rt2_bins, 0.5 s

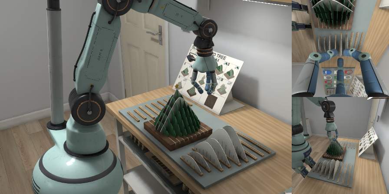R 436 -95 279, 5 -2 -100, 89 -44 6, 19, tips 0 -18 147, 15 9 147, -15 9 146. Base. Camera -313 -957 797, 43 79 -43, 86 -50 -5

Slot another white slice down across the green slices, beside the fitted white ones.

0 141 76 68 131 136 195 220 128 128 128 128 128 128 128 128 128 128 128 128
